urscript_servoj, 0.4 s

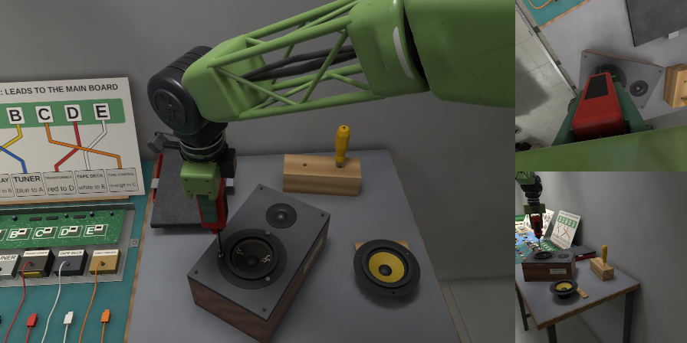R joints -16 31 91 0 59 151, 833 226 274, -1 -1 -100, 71 -70 0, 41. Torso joints 565. Base. Camera 423 446 840, 55 -42 -72, -63 -78 -2
servoj([-0.2868, 0.5325, 1.5837, -0.0075, 1.0333, 2.6393])
rq_move(154)
set_torso([0.565])
set_base([0.000, 0.000, 0.0000])

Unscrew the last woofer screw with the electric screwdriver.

servoj([-0.2870, 0.5261, 1.5657, -0.0099, 1.0628, 2.6400])
rq_move(177)
set_base([0.000, 0.000, -0.0001])
